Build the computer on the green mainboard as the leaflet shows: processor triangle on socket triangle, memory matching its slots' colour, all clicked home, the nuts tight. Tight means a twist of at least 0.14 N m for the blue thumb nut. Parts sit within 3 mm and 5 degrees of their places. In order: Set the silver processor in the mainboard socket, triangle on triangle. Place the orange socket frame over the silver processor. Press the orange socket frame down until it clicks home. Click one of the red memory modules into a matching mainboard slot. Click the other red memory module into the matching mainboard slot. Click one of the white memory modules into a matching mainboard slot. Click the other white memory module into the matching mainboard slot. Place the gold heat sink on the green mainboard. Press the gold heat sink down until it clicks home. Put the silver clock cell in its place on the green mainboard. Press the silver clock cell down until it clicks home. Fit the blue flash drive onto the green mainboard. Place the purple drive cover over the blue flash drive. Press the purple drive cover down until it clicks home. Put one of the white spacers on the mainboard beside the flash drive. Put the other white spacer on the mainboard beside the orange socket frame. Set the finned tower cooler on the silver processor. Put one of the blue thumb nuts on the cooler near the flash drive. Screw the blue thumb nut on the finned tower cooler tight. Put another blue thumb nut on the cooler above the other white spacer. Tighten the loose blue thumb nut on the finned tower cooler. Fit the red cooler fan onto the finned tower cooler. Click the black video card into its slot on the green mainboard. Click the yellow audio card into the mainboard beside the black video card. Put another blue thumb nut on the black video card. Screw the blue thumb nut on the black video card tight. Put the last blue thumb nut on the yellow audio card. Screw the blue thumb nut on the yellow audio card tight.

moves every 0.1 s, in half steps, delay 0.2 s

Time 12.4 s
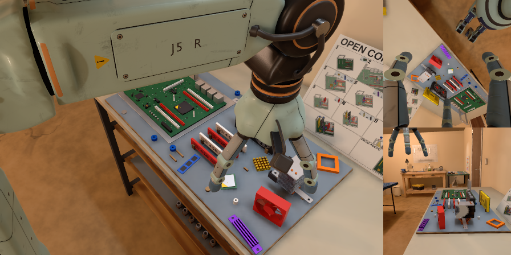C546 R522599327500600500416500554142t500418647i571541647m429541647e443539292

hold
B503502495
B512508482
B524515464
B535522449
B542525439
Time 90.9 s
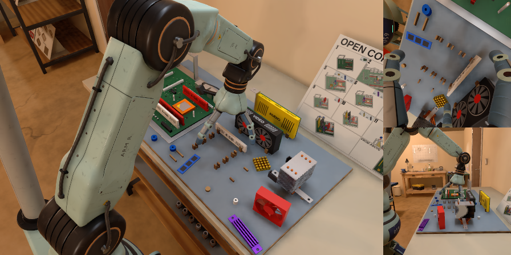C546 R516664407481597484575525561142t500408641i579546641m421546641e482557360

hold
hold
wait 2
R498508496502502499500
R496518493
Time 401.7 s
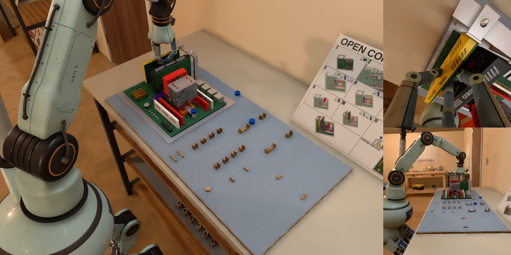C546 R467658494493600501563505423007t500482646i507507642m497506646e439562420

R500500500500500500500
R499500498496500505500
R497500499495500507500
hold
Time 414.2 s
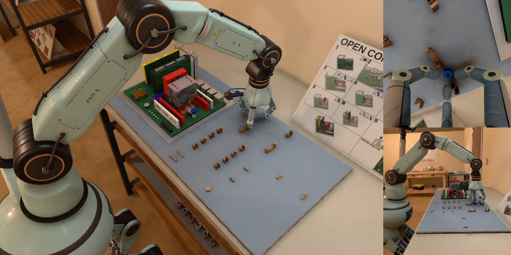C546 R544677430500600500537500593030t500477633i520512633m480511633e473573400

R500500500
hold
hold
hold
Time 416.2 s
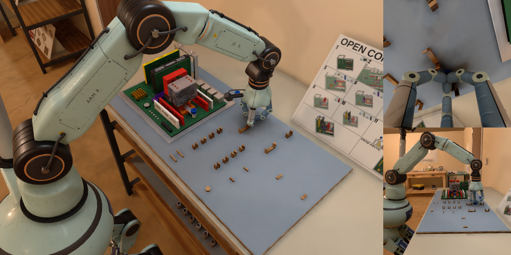C546 R543677431500600500537500593000t500491634i507503635m493503635e473573400

Rt500503497i494497496m506497496
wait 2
Ri495498496
Rt500497499i500501498m500501498
Rt500489501i509506499m491505499
Rt500486500i513508499m487508499
hold
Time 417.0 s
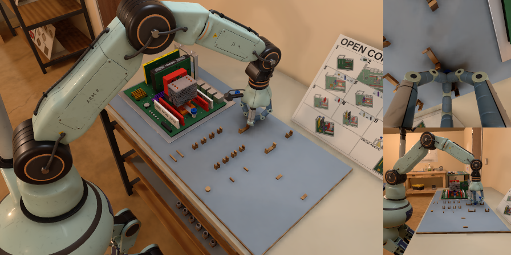C546 R543677431500600500537500593004t500488633i508504633m492504633e473574400

Rt500492501
Rt500495501
Rt500495501
R499502498
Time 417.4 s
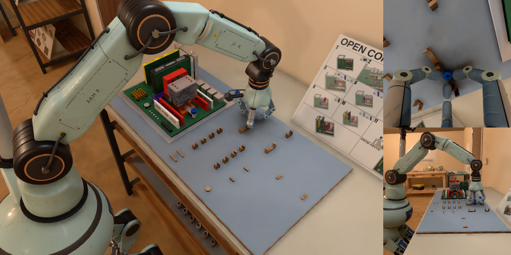C546 R544677431500600500537500593028t500478632i519511633m481511633e473574400

Rt500496501
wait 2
R500492500
R499484498
R499480498t500500501
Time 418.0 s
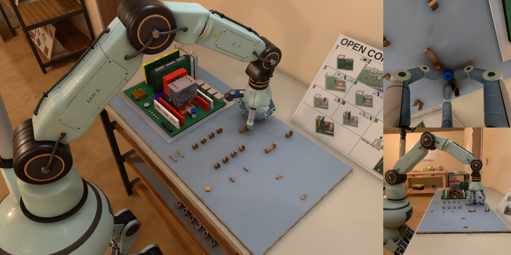C546 R544677431500600499537501593031t500475632i520511633m481511633e473573400

R500480500t500502500
R501480502t500503500
R500482500
R500488500
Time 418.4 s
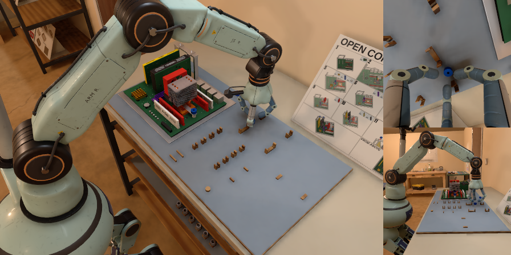C546 R544673430500600500537500593030t500475633i520511633m481511633e472572399

hold
hold
hold
R498498501500486500500
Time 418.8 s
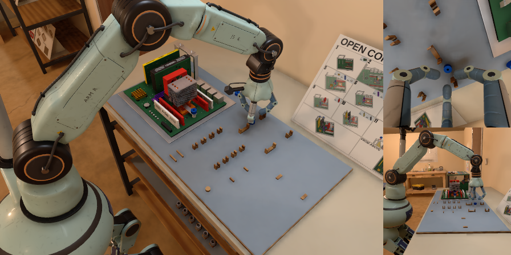C546 R544671430500600500537500593029t500477633i520511633m481511633e471571399

R496496502500472500500
R496502502500476500500
R498512501500486500500
R498520501500494500500
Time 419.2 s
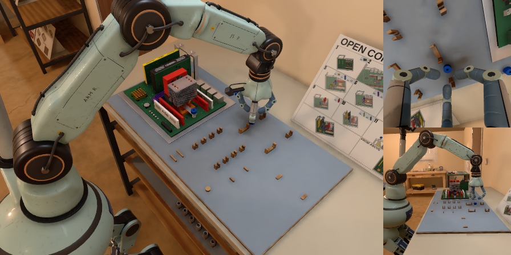C546 R543671431500600500522500597029t500477633i520511633m481511633e471571399

R500520500
R500512500
hold
hold
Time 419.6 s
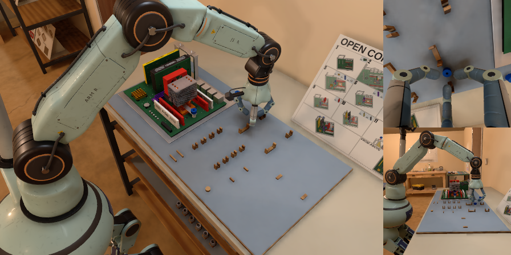C546 R543674431500600500521500598029t500477633i520511633m481511633e472572400

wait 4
R500502500500498500500
R500506500
R500510500
R500512500
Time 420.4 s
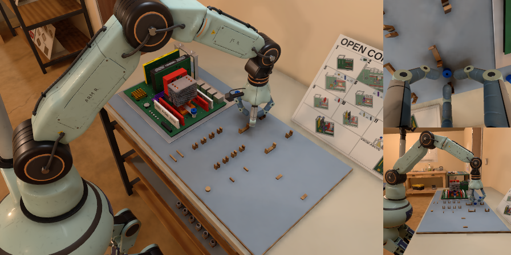C546 R543675431500600500520500598029t500477633i520511633m481511633e472572400

R500510500
R500510500
R500510500
R500510500
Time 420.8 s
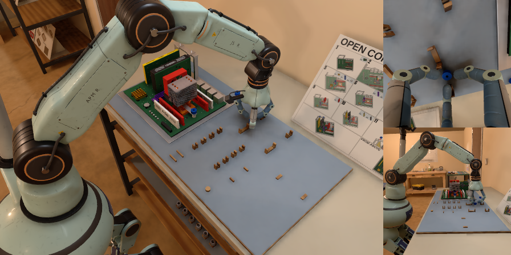C546 R543677431500600500520500598029t500477633i520511633m481511633e473573400

R500500500
Rm499501501
hold
hold
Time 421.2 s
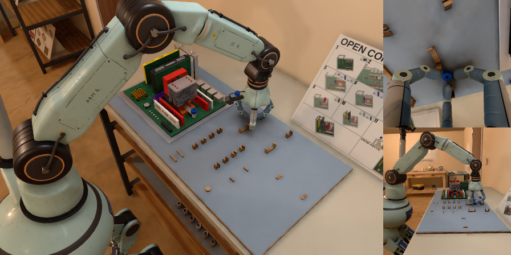C546 R543677431500600500520500598029t500477633i520511633m481511633e473573400

hold
Rm499500500
Rt500505500i495497500m504497500
R499500498
Rt500505500i495497500m504498500
R500500500t500504500i495497500m505498500
Rt500504500i495497500m505498500
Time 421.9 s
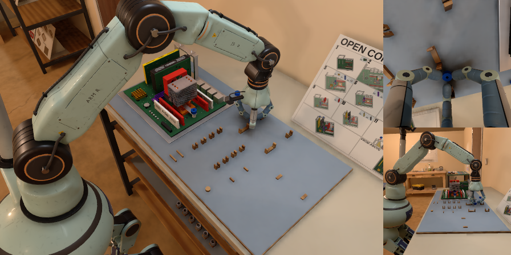C546 R543677431500600500520500598019t500482633i515508633m484509633e473573400

Rt500504500i495497500m504497500
Rt500504500i495497500m504497500
Rt500505500i495497500m504497500
Rt500505500i495497500m505498500
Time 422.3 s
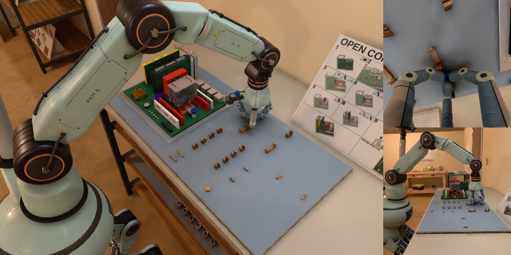C546 R543677431500600500520500598009t500487633i510505633m489506633e473573400

Rt500505499i495497499m505498499
Rt500505499m505497499
Rt500502499i497498498m502499499
Rt500503498i495497497m504498498
Rm504498497
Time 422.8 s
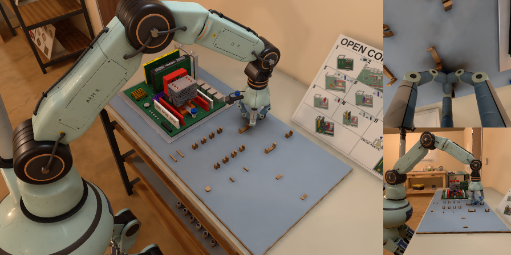C546 R543677431500600500520500598000t500492633i506503634m493504633e473573400

hold
Rt500502498i496498497m503498497
Rt500497499i501501498m498501499
Rt500489501i510506499m491505500
Rt500486500i514508499m488507500
hold
Rm494504500
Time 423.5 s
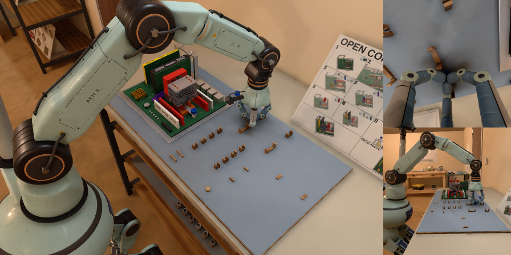C546 R543677431500600500520500598016t500483633i513507632m486507633e473573400

Rm497502500
hold
hold
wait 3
R500492500
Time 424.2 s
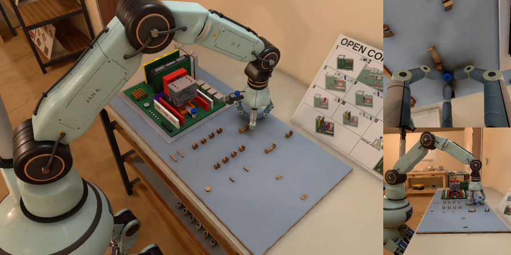C546 R543677431500600500520500598029t500477633i520511632m480511632e473573400

R500484500
R500480500
R500480500
R500480500
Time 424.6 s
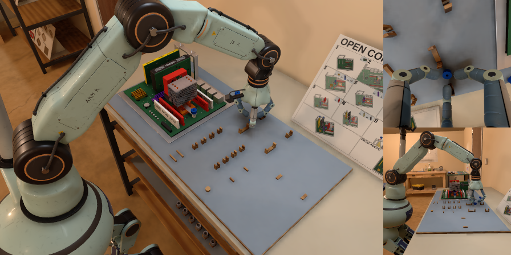C546 R543674431500600500520500598029t500477633i520511632m480511632e472572400

R500480500
hold
hold
hold
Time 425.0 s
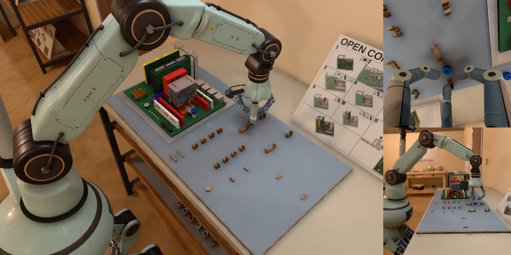C546 R543671431500600500520500598029t500477633i520511632m480511632e471571399

R500512500
R500522500502500499500
R501518502
hold
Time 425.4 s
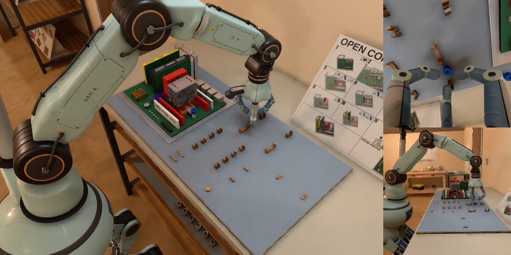C546 R543673431500600500520500598029t500477633i520511632m480511632e472571399

hold
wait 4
R499502498
R499506498498502501500
R499510498
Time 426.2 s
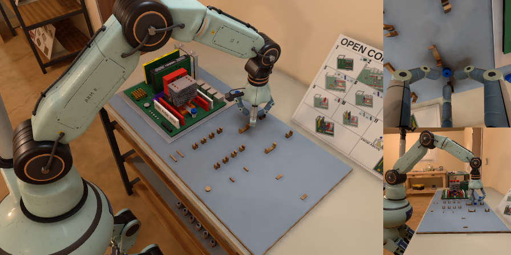C546 R543674431500600500520500598029t500477633i520511632m480511632e472572399

R500510500
R500510500
R500510500
R500512500
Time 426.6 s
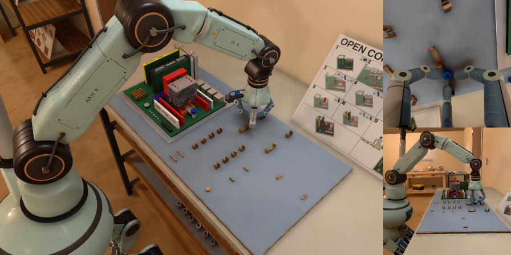C546 R543677431500600500521500598029t500477633i520511632m480511632e472573400

R500512500
R500500500
hold
hold
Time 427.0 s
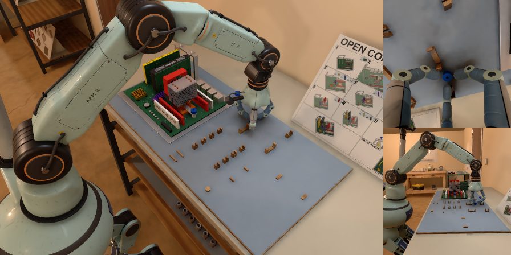C546 R543677431500600500521500598029t500477632i520511632m480511632e473573400

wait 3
Rt500503500i498499500m502499500
Rt500506500i496498500m504498500
hold
R500502500t500504500i496498500m504498500
Rt500503500i496498500m504498500
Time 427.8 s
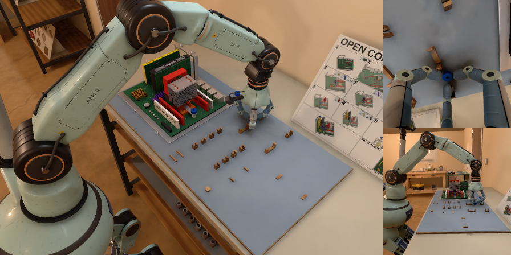C546 R543677431500600500521500598021t500483633i517510632m483510632e473573400

Rt500503500i496498500m504498500
Rt500504500i496497500m504498500
Rt500504500i496497500m504498500
Rt500502500i498499500m504497500
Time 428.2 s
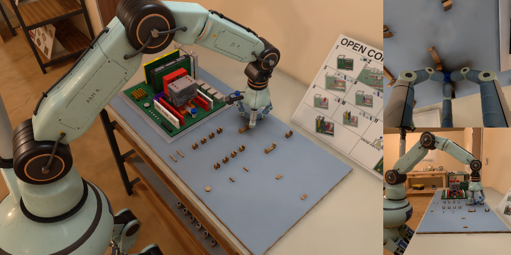C546 R543678431500600500521500598013t500486633i513508633m487508632e473573400

R500502500t500498500i501501500m504497500
Rm504497500
Rt500503498i497498498m501499499
R500502500t500506497i493496496m503498497
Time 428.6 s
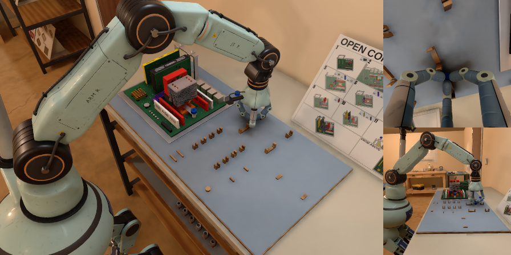C546 R543678431500600500521500598009t500486633i513507633m492504632e473573400

Rt500508496i491494494m505498495
R500502500t500505497i493496496m503499497
R500502500t500503499i496496498m501500500
R500502500t500501500i499499499m499501501
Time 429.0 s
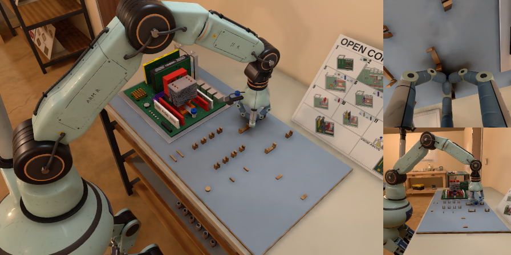C546 R543678431500600500521500598001t500490631i508505631m495503629e473573400

Rt500498502i502501502m498502503
R500502500m501499503
hold
R500504500m502498502
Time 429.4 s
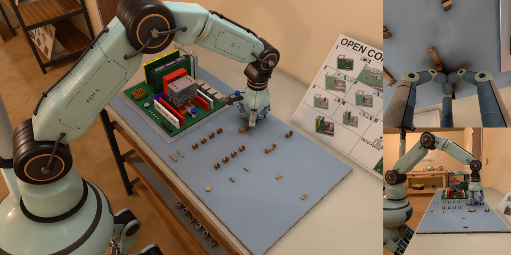C546 R543678431500600500521500598003t500489632i509505632m494504631e473573400

Rt500502499i498499499m499500500
R500500500t500504498i495497497m502499498
Rt500507496i492495494m505497495
Rm506496495
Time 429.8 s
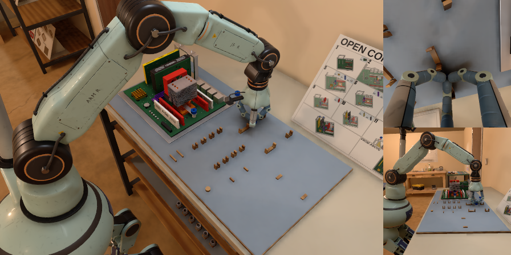C546 R543678431500600500521500598001t500490632i508505632m495503631e473573400

Rt500505497i493496495m506496496
hold
Rt500504498i495498497m504498497
Rt500501500i499500500m500500499
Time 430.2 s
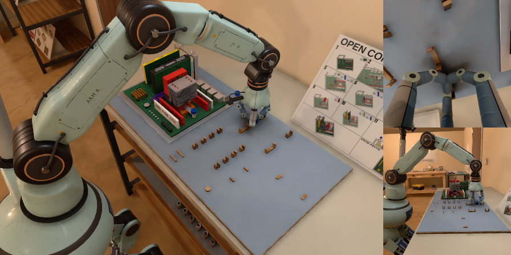C546 R543678431500600500521500598000t500492631i507503631m495503631e473573400

Rt500495501i504503501m494503501
Rt500485501i513508501m486508502
Ri512507501
Rm488507502
